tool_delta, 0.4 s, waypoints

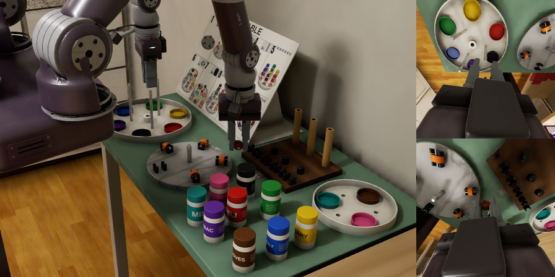R 74 620 1099, 1 100 1, 100 -1 1, 21. L -154 553 1324, 1 100 0, 33 0 -94, 28. Base. Camera 704, 0 48 88, 100 0 0

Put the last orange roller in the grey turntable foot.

R496444496501500535496 L500500500500500500500 B500500500
